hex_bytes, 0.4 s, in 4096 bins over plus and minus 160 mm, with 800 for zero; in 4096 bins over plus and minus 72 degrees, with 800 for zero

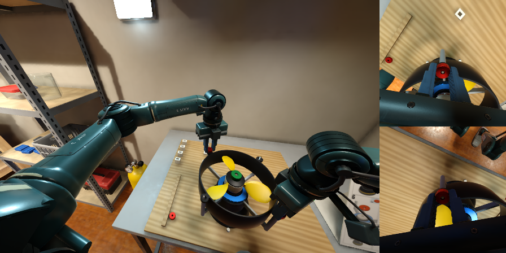R 237 360 157, -1 100 2, -91 0 -41, 22. L 83 362 395, 1 100 -2, 96 0 29, 22. Base. Camera 585, 0 54 84, 100 0 0

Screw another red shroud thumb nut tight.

8017FF8007F47FBD8BDEC8008008008017FBD8BE01800800800
